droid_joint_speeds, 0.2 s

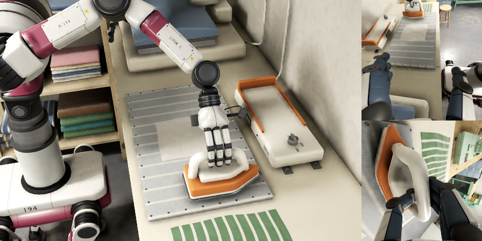R joints 122 -10 -35 80 -7 -38 88, 600 -509 974, -1 -65 -76, 0 -76 65, 0, tips 0 -8 144, 23 3 145, 0 6 146, -23 3 145. L joints 154 52 23 128 -4 -25 -4, 443 120 1078, 14 -79 -59, -99 -7 -14, 126, tips 0 76 145, 23 -74 147, 0 -74 147, -23 -74 147. Torso joints 211. Camera 364 -1320 1756, 13 78 -61, 98 -20 -4

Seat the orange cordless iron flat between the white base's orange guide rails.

[0.38, -0.03, 0.08, 0.12, -0.07, 0.00, -0.33, 1.00, 0.000, 0.035, -0.029, 0.000, -0.018, -0.011, 0.000, -0.019, -0.012, 0.000, -0.015, -0.011, -0.02, -0.01, 0.01, -0.01, 0.00, 0.00, 0.00, 0.00, 0.000, 0.000, 0.000, 0.000, 0.000, 0.000, 0.000, 0.000, 0.000, 0.000, 0.000, 0.000, 0.001]
